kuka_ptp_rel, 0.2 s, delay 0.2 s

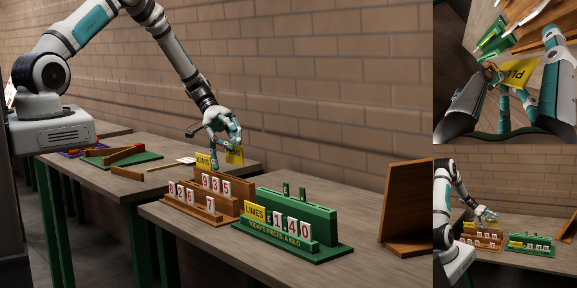R joints -27 48 97 -53 62 54, 593 72 200, 16 -70 -69, 98 20 2, 2, tips 0 -9 145, 93 -30 143, 6 7 147, -6 7 147, -93 -30 143. Torso joints 865. Base. Camera -36 -1618 585, 32 93 -20, 94 -34 -9

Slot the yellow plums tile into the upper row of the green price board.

PTP_REL {A1 4.36, A2 0.03, A3 1.60, A4 -4.66, A5 -1.81, A6 0.71}
GRIP(8.5)
